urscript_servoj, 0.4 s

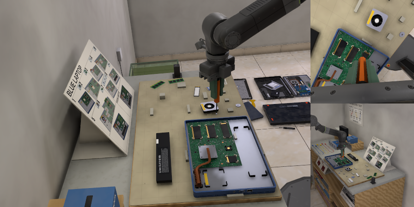R joints -41 34 80 0 66 -111, 485 285 162, 0 0 -100, -47 -88 0, 17. Torso joints 473. Base. Camera 226 1138 724, 42 -72 -55, -89 -44 -10
servoj([-0.7193, 0.5893, 1.4031, -0.0041, 1.1493, -1.9330])
rq_move(216)
set_torso([0.473])
set_base([0.000, 0.000, 0.0000])

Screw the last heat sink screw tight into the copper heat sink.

servoj([-0.8791, 0.6847, 1.2724, 0.0018, 1.1740, -2.5155])
rq_move(255)
